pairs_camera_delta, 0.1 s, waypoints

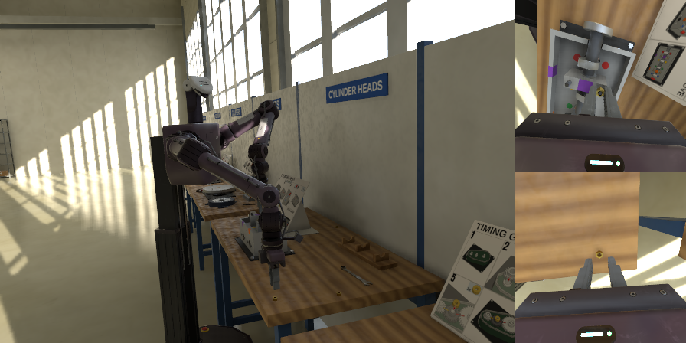R 57 361 1193, 7 99 13, 22 11 -97, 25. L 26 186 1771, 6 99 14, 90 -12 42, 12. Base. Camera 579, -6 -99 -13

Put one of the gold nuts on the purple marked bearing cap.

R: position x=+0 y=+0 z=+0 | L: position x=+2 y=+2 z=+0 rotation rx=+2.1 ry=+35.6 rz=+5.3 grip=-12 | base forward=+0 left=+0 turn_left=+0.0
